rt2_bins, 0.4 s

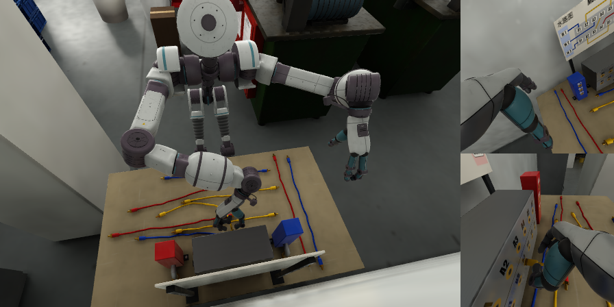R 820 -19 86, 54 9 -84, -9 -98 -17, 16, tips 24 32 133, 26 84 135, 9 54 92. L 737 384 415, 0 0 -100, -100 0 0, 119, tips 22 14 152, 30 -130 154, 6 -130 154. Base. Camera 1072 -98 1069, -54 13 -83, 19 98 3

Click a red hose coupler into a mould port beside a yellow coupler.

0 57 133 144 124 128 174 221 128 128 128 128 128 128 128 128 128 128 128 128 128 128 128 0 128 128 128 128 128 128 128 128 128 128 128 128
